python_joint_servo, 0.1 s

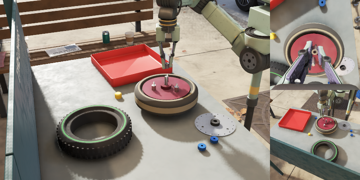R joints 76 115 -63 114 -56 102 -21, 591 -62 1033, 0 0 -100, -93 36 0, 12. Torso joints 599. Camera 1036 962 1547, -25 -83 -49, -95 31 -4
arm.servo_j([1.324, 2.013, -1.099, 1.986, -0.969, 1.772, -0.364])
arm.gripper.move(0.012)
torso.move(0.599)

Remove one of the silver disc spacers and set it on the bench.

arm.servo_j([1.428, 1.969, -1.105, 1.992, -1.008, 1.789, -0.281])
arm.gripper.move(0.000)
